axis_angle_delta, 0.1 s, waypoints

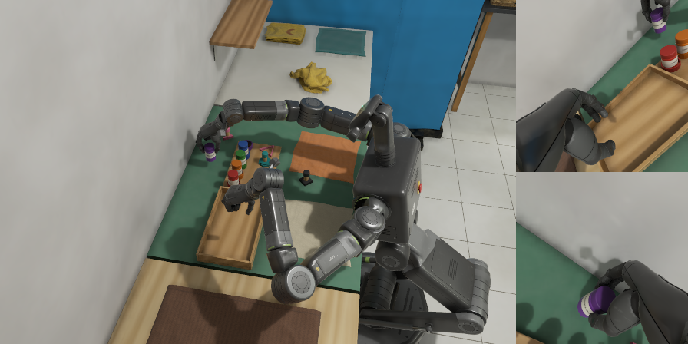R 751 -1 94, 0 0 -100, 98 19 0, 33, tips 15 20 124, 24 68 126, 7 68 125, -10 42 57, -22 41 51. L 479 291 171, 0 -1 -100, -100 0 0, 38, tips 15 -21 124, 24 -73 125, 6 -74 125, -10 -41 66, -22 -39 59. Base. Camera 33 1166 1327, 28 -65 -71, -92 -39 -1

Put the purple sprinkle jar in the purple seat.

right position: -0.6 -5.4 2.6; rotation: 0.26 -0.10 -0.96 0.6; gripper: 1.8; thumb: 0.2 1.8 -0.4; index: -0.2 -1.0 -0.2; middle: 0.0 -0.8 -0.3; ring: 0.1 -0.1 0.1; little: 0.0 0.0 0.0
left position: 0.0 -0.1 0.0; rotation: 0.98 0.19 0.07 0.1; gripper: 3.7; thumb: 0.0 0.0 0.0; index: 0.0 0.1 0.0; ring: 0.0 0.0 -0.1; little: 0.0 0.0 0.0
